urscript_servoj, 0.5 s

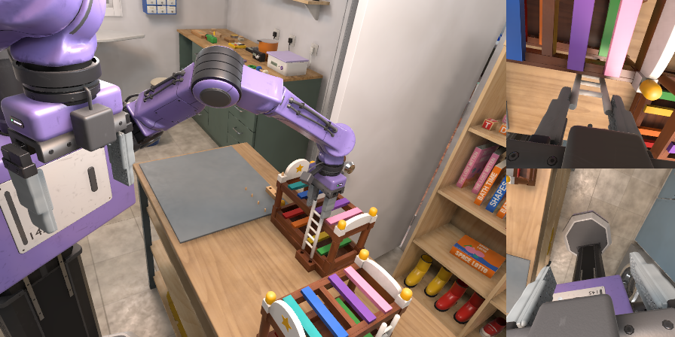R joints 153 31 75 97 97 130 -162, 347 -90 544, 0 0 -100, 0 -100 0, 94. L joints 131 -6 -43 92 61 -68 26, 499 460 229, 1 0 -100, 87 -49 1, 49. Torso joints 806. Base. Camera 644 -273 793, -37 76 -54, 87 49 10
servoj([2.6644, 0.5469, 1.3101, 1.6898, 1.6991, 2.2745, -2.8292]) # right
rq_move(0) # right
servoj([2.2862, -0.1049, -0.7465, 1.6024, 1.0575, -1.1840, 0.4564]) # left
rq_move(123) # left
set_torso([0.806])
set_base([0.000, 0.000, 0.0000])

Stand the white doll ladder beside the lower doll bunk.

servoj([2.6648, 0.5483, 1.3102, 1.6910, 1.6991, 2.2747, -2.8291]) # right
servoj([2.2469, -0.0890, -0.7271, 1.6038, 1.0621, -1.1280, 0.4338]) # left
rq_move(147) # left
set_base([0.000, 0.000, 0.0001])
